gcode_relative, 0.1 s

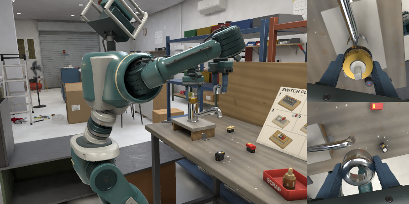R 445 -213 1079, 0 -1 -100, -10 -99 1, 54. L 486 21 998, 0 0 -100, -84 54 0, 49. Base. Camera -336 -986 1232, 49 85 -19, 87 -50 -3

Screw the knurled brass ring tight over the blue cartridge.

T1 G91 G1 X0.0 Y0.0 Z0.0 A0.0 B0.0 C0.0 S44.2
T2 G91 G1 X0.0 Y0.0 Z0.0 A0.0 B0.0 C-12.0 S39.2
